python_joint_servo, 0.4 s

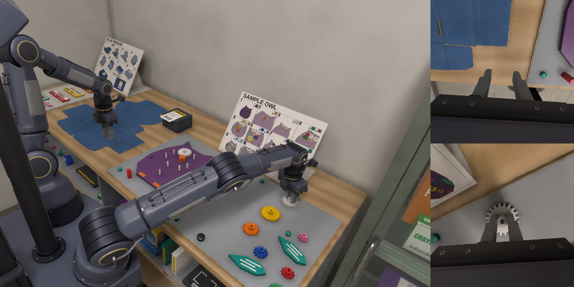R joints 16 64 5 33 -27 68 10, 700 -397 32, 19 -7 -98, -34 -94 0, 18. L joints -17 11 -34 112 -16 55 -8, 375 331 112, 0 0 -100, 0 -100 0, 38. Torso joints 508. Base. Camera -141 -694 799, 65 53 -55, 67 -74 7
right.servo_j([0.275, 1.117, 0.093, 0.571, -0.467, 1.181, 0.182])
right.gripper.move(0.018)
left.servo_j([-0.294, 0.189, -0.595, 1.949, -0.284, 0.953, -0.133])
left.gripper.move(0.038)
torso.move(0.508)
base.move(0.000, 0.000, 0.000)

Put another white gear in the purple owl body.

right.servo_j([0.248, 1.068, 0.090, 0.574, -0.463, 1.232, 0.190])
right.gripper.move(0.000)
